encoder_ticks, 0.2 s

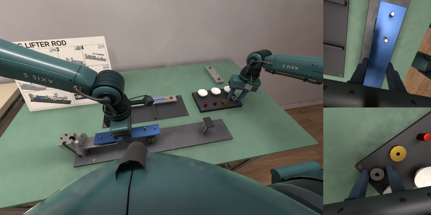R joints 90 66 -108 81 -87 72 -143, 476 -449 34, 0 0 -100, 37 93 0, 40. L joints 113 22 -120 123 -82 62 3, 331 64 95, 0 0 -100, -100 0 0, 39. Torso joints 422. Base. Head -10 50. Camera 105 -13 485, 63 -11 -77, -17 -99 0
3077,2797,816,2973,1058,2872,420,40,3336,2298,683,3445,1117,2750,2085,39,422,0,0,2048,1935,2617

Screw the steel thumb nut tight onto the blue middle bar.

3077,2797,816,2973,1058,2871,420,40,3330,2296,678,3444,1107,2745,2090,30,422,0,0,2048,1935,2617
